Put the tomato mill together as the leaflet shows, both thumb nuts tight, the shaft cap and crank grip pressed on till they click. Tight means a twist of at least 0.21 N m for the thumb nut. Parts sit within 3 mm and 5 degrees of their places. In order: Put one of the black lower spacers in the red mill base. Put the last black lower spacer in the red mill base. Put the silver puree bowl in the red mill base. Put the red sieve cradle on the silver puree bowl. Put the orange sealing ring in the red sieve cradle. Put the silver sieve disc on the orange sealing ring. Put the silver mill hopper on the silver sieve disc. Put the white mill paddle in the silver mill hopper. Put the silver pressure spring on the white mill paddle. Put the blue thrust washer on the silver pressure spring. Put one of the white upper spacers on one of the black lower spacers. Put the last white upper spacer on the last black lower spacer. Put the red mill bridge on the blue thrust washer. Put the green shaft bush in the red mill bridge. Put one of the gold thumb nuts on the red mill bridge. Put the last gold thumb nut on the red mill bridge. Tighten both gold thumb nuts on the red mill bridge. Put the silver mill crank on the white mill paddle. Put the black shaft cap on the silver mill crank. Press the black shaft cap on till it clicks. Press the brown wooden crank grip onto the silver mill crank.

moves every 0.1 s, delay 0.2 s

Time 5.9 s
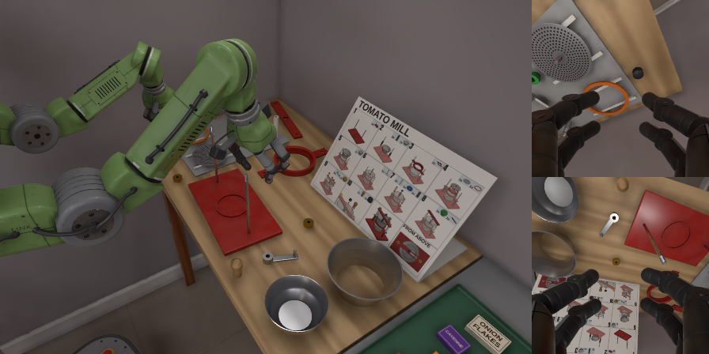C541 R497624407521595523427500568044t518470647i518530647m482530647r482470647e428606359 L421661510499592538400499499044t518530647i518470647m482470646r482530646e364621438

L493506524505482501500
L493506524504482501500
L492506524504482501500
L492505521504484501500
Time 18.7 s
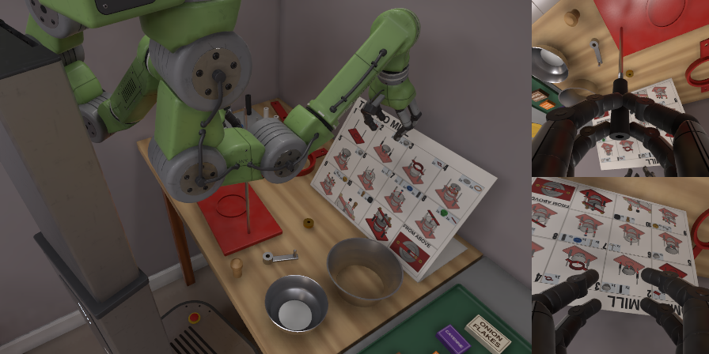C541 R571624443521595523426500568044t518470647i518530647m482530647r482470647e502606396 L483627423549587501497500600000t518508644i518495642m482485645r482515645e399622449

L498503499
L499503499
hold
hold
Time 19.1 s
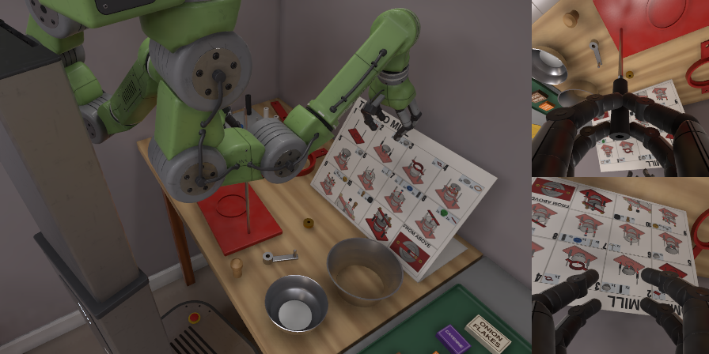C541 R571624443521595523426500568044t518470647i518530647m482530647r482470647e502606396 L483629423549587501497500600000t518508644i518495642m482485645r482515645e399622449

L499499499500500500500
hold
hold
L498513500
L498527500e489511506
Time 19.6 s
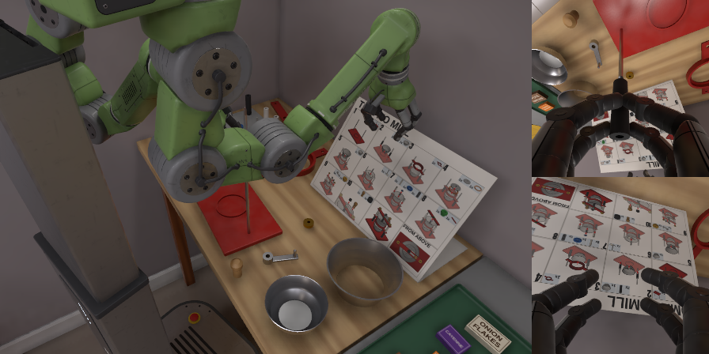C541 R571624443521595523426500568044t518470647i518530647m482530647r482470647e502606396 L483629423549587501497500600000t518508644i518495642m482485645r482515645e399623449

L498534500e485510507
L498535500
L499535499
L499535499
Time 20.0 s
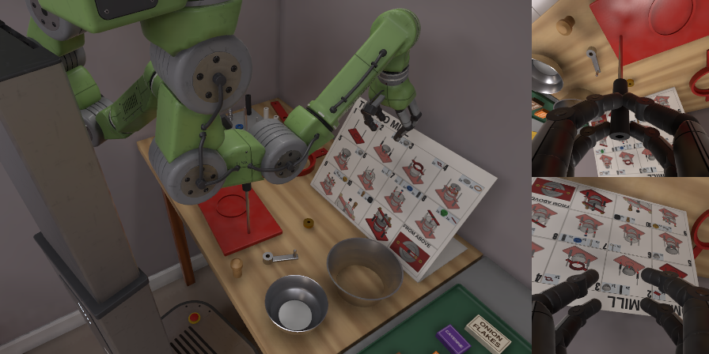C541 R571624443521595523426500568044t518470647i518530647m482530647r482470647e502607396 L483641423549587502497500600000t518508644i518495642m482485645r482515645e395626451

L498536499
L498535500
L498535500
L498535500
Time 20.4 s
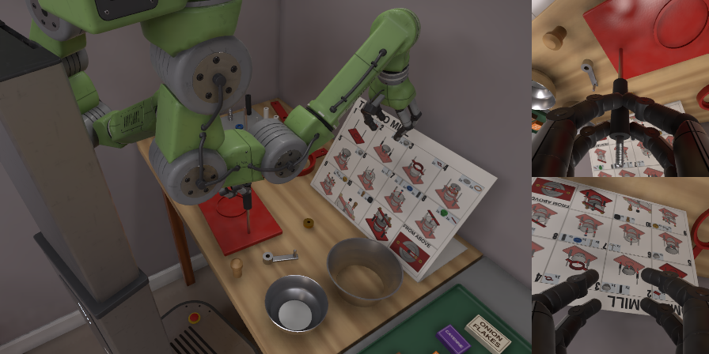C541 R571624443521595523426500568044t518470647i518530647m482530647r482470647e503607396 L483656423549587502497500600000t518508644i518495642m482485645r482515645e390630454

L499535499
L499533500
L498525500
L498517499
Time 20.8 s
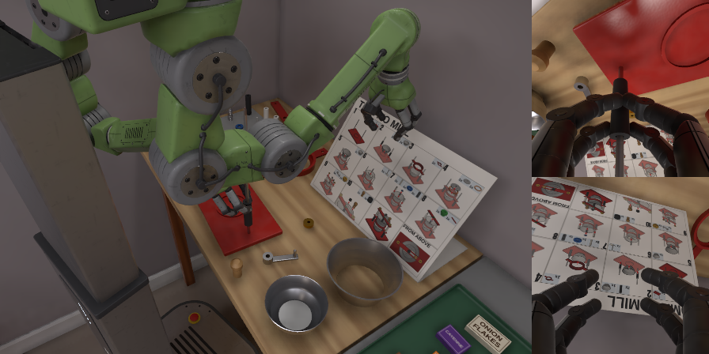C541 R571624443521595523426500568044t518470647i518530647m482530647r482470647e503607396 L483671423549587502497500600000t518508644i518495642m482485645r482515645e386633456

L498511499
L498508500
hold
hold
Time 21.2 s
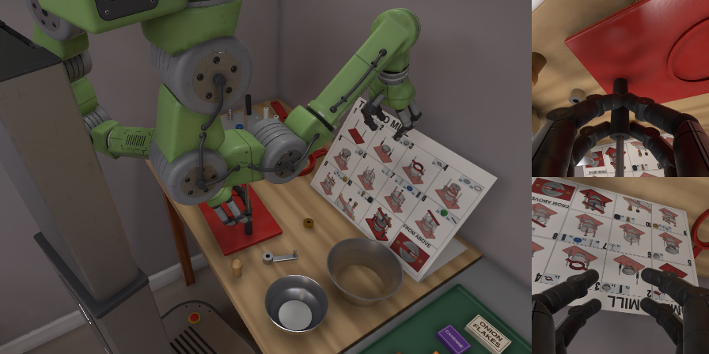C541 R571624443521595523426500568044t518470647i518530647m482530647r482470647e503607396 L483679423549587501497500600000t518508644i518495642m482485645r482515645e385633457

hold
Lm500513495r500487495
Lt500503500i500497500m500507497r500493497
Lt500514502i500484503m500495500r500505500
Lt500520503i500476504m500487501r500514501
Lt500517502i500479503m500485501r500515501
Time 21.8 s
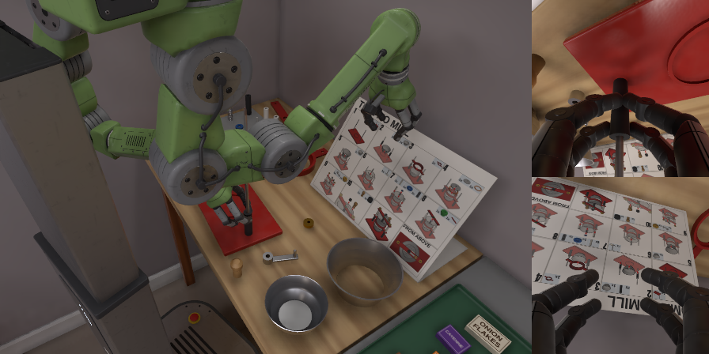C541 R571624443521595523426500568044t518470647i518530647m482530647r482470647e503607396 L483679423549587501497500600000t518510644i518494642m482484645r482516645e384634457

Li500487502m500489501r500511501
Li500495501m500495501r500504501
Lm500499500r500501500
L500497499
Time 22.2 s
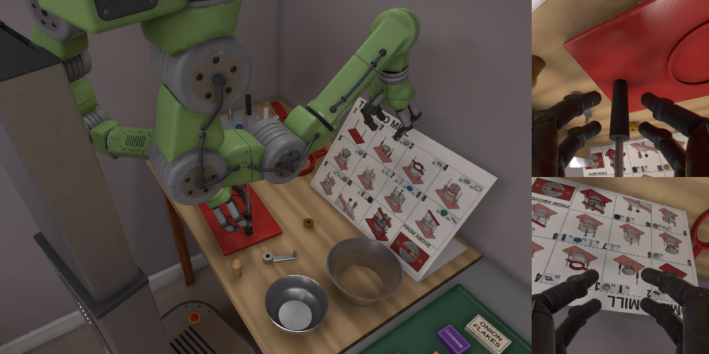C541 R571624443521595523426500568044t518470647i518530647m482530647r482470647e503607396 L483679423549587501497500600042t518529646i518471646m482470646r482530646e384633457

L500483499
L499466499
L499453500
L499445500
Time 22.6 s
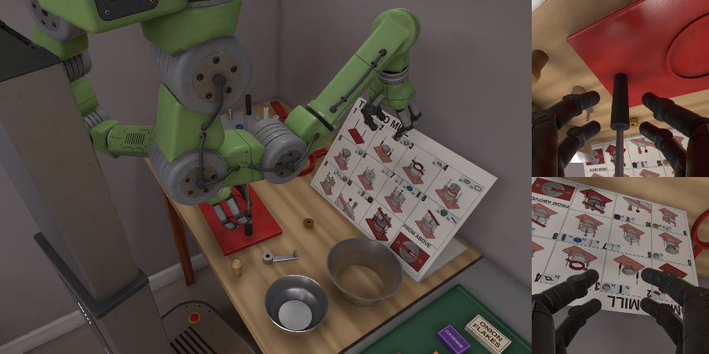C541 R571624443521595523426500568044t518470647i518530647m482530647r482470647e503607396 L483674423549587501497500600043t518530646i518470647m482470646r482530646e385633457

L499443499
L500443501
L502446510500497501500
L504453521500494501500
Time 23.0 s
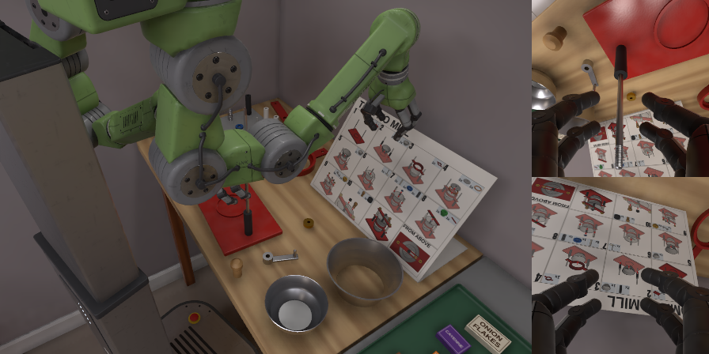C541 R571624443521595523426500568044t518470647i518530647m482530647r482470647e503607396 L483651423549587501497500600043t518530646i518470647m482470646r482530646e389631454

L507471536500490501500
L509490548501487502500
L509503554501486502500
L508509555500486501500e502500494
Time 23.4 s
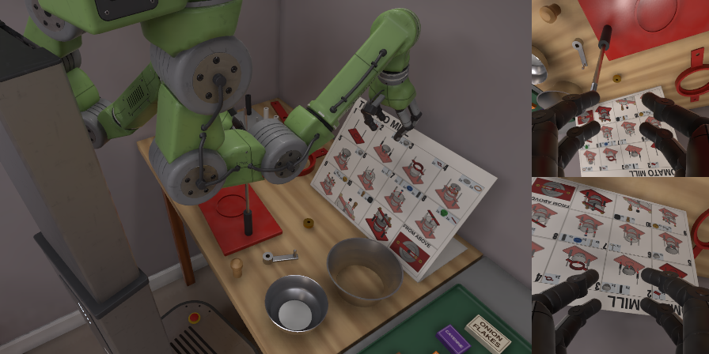C541 R571624443521595523426500568044t518470647i518530647m482530647r482470647e503607396 L485636435548588505487501599043t518530646i518470647m482470646r482530646e396626450

L507512556500485501500
L506511556501485501500
L505511555501485501500
L504511555501485501500
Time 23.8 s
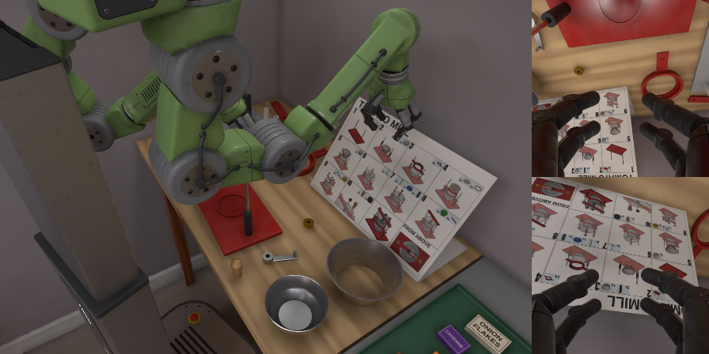C541 R571624444521595523426500568044t518470647i518530647m482530647r482470647e503607396 L489639458544589514467501594043t518530646i518470647m482470646r482530646e397626447

L503511556501485501500
L501511556500485501500
L500510556500486501500
L499510557500486501500
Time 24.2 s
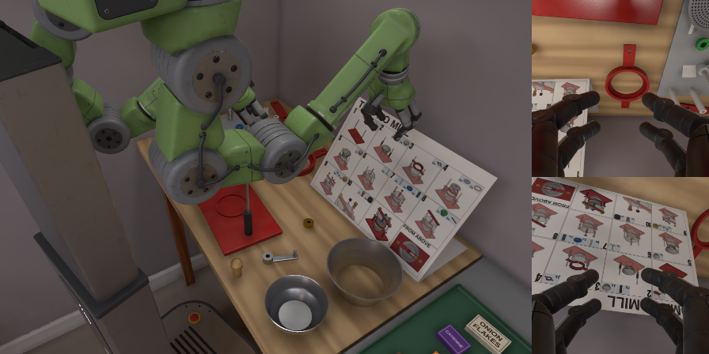C541 R571624443521595523426500568044t518470647i518530647m482530647r482470647e502607396 L491644482538590522448501585043t518530646i518470647m482470646r482530646e403628447

L498511556500485501500
L496511556500485501500
L495511556500485501500
L494510556500485501500
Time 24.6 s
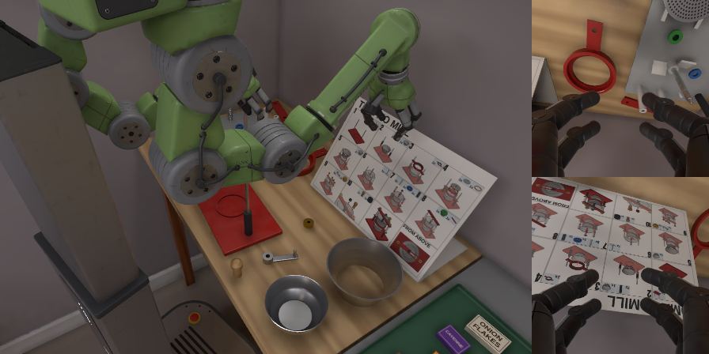C541 R571624443521595523426500568044t518470647i518530647m482530647r482470647e502607396 L490649506531591528432501573043t518530646i518470647m482470646r482530646e412629452

L493510556500485501500
L492511556500486501500
L491514555500486501500
L490516553500486500500
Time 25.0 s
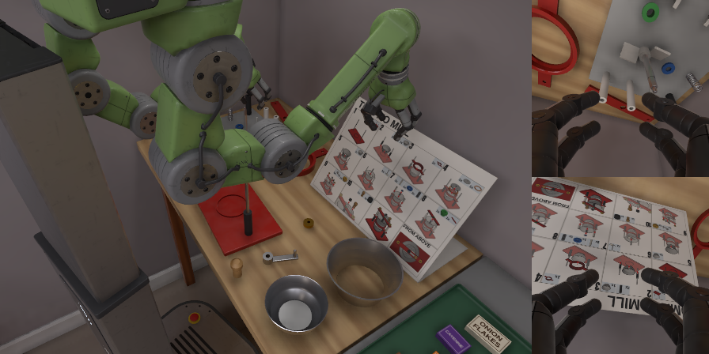C541 R571624443521595523426500568044t518470647i518530647m482530647r482470647e502607396 L488654530523592532418501557043t518530646i518470647m482470646r482530646e420628461

L489518552500486500500
L488520552500486500500
L488520550500487500500
L488519546500488500500
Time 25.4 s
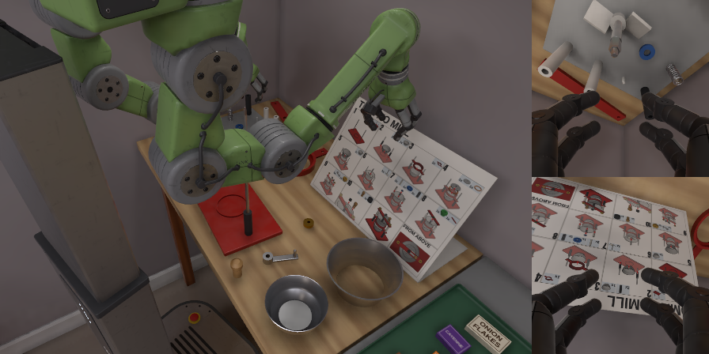C541 R571624443521595523426500568044t518470647i518530647m482530647r482470647e502607396 L484661553515592535408500539043t518530646i518470647m482470646r482530646e426626473

L490514537500490500500
L492509525501493500500
L496504512501496500500
hold
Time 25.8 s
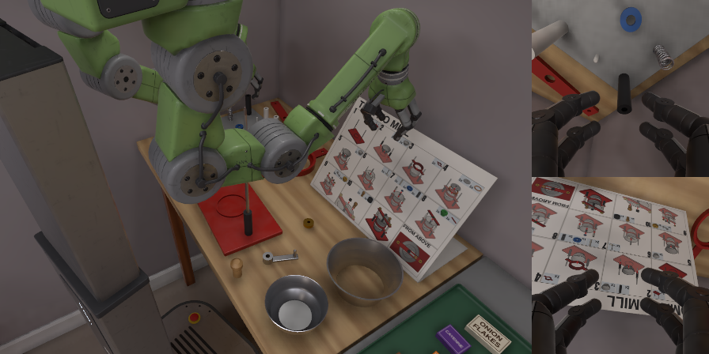C541 R571624444521595523426500568044t518470647i518530647m482530647r482470647e502607396 L479669571509593536403500524043t518530646i518470647m482470646r482530646e430622485

L499499500
hold
L499501499
L500509499
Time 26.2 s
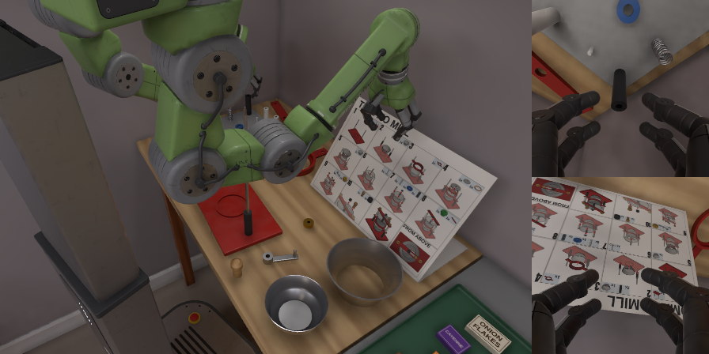C541 R570624443521595523426500568044t518470647i518530647m482530647r482470647e502607396 L479670573508593536402500522043t518530646i518470647m482470646r482530646e430621487

L501518499
L500520499501501500500
L499518499
L499513499
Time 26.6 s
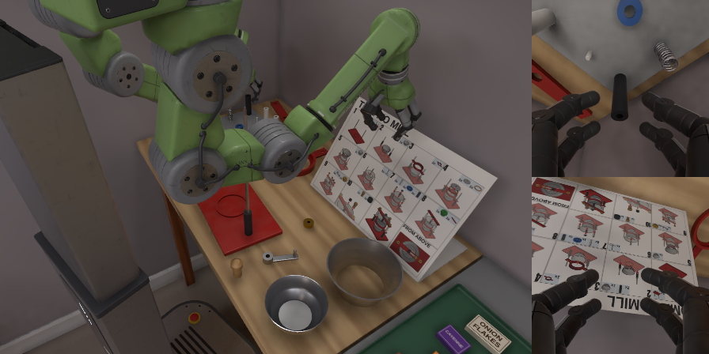C541 R571624444521595523426500568044t518470647i518530647m482530647r482470647e502607396 L479675573508593536402500522043t518530646i518470647m482470646r482530646e430622486

L499507499
L499503499
hold
hold
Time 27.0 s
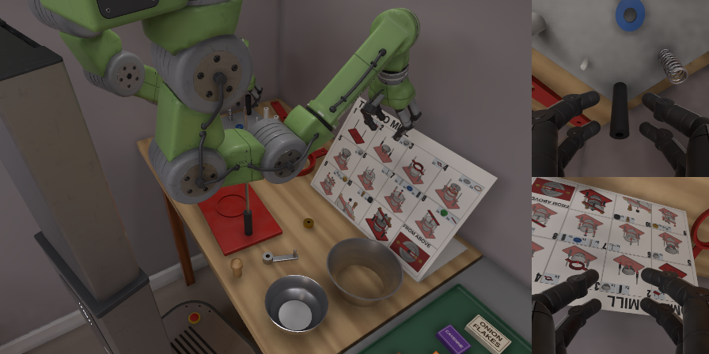C541 R571624444521595523426500568044t518470647i518530647m482530647r482470647e502607396 L479680573509593537403500523043t518530646i518470647m482470646r482530646e430623486

L500499499
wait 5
L500499499t500495500i500506500m500505500r500495500
L500498499t500490500i500511500m500511500r500489500
L499499499t500489500i500512500m500511500r500488500
Lt500489500i500512500m500512500r500488500
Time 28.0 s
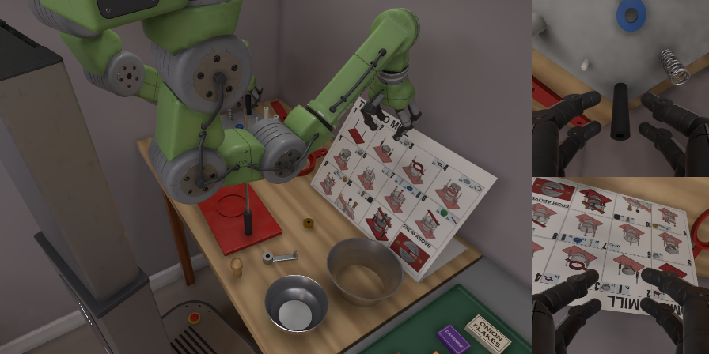C541 R571624444521595523426500568044t518470647i518530647m482530647r482470647e502607396 L479680573509593537403500523038t518527646i518473647m482472646r482528646e430623486

Lt500498500i500504499m500503499r500497499
Lt500495498i500509496m500508497r500492497
Lt500493497i500513495m500514495r500487495
Lt500491496i500514494m500516494r500485494
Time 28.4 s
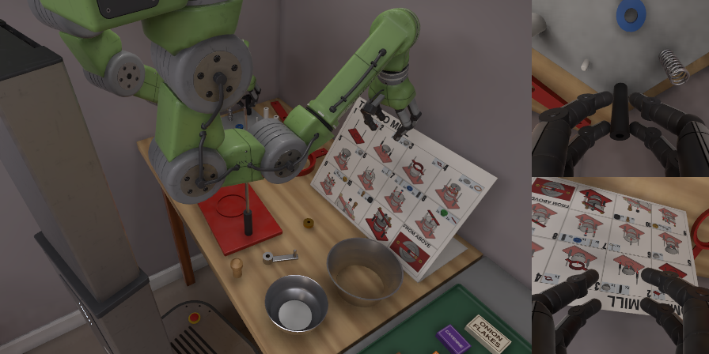C541 R571624444521595523426500568044t518470647i518530647m482530647r482470647e502607396 L479680573509593537403500523016t518517646i518485646m482482646r482518646e430623486

Lt500494498i500509497
Li500504498
Li500502499
Lt500498499
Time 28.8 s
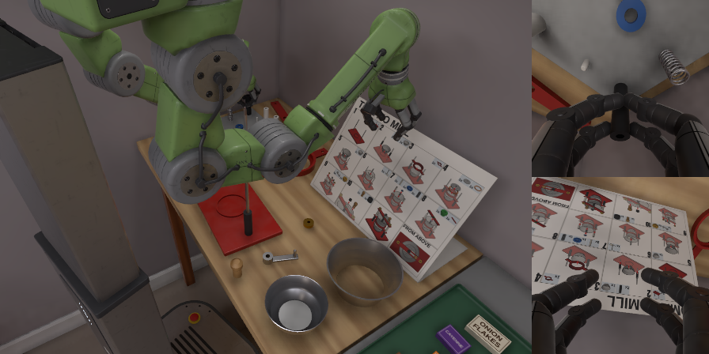C541 R571624444521595523426500568044t518470647i518530647m482530647r482470647e502607396 L479680573509593537403500523000t518509643i518496642m482484646r482516645e430623486

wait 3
L500484499
L501469496
L507462486500503500500
L513464474500506500500
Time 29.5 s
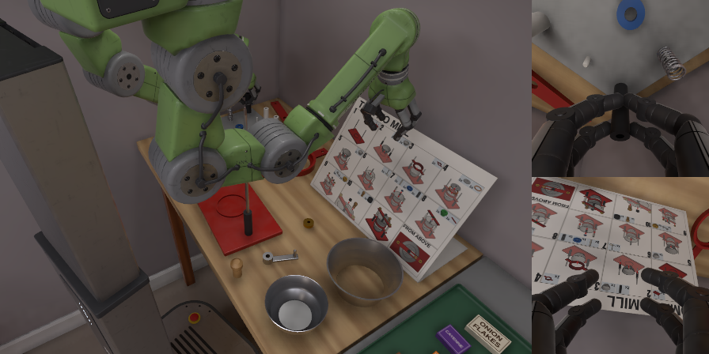C541 R571624444521595523426500568044t518470647i518530647m482530647r482470647e502607396 L479676573509592537403500523000t518509643i518496642m482484646r482516645e430623486

L519466466500507500500
L522469462500508500500
L523471461499509501500
L522472460499509501500
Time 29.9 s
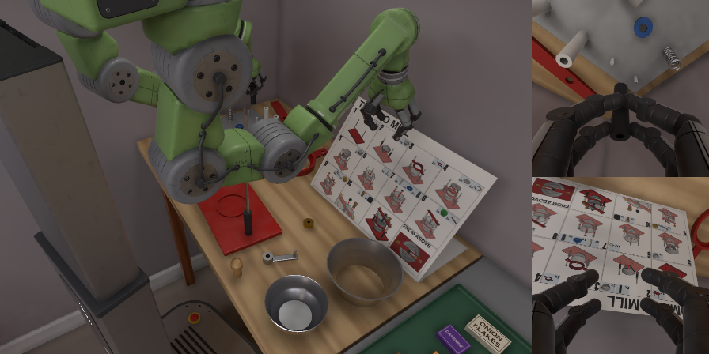C541 R570624443521595523426500568044t518470647i518530647m482530647r482470647e502607396 L485661562512592537405500531000t518509643i518496642m482484646r482516645e430622481

L522472461499508500500
L522471461500508500500
L522471461500509500500m500514495r500486495
L522472460499509500500
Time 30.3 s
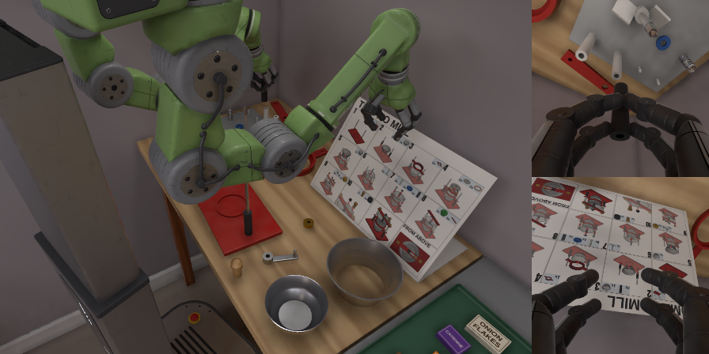C541 R571624444521595523426500568044t518470647i518530647m482530647r482470647e502607396 L495649545516592535409500542000t518509643i518496642m482484645r482516645e433621475

L522472460499509500500
L522471460500509500500
L522471460500509500500
L522472461499509500500
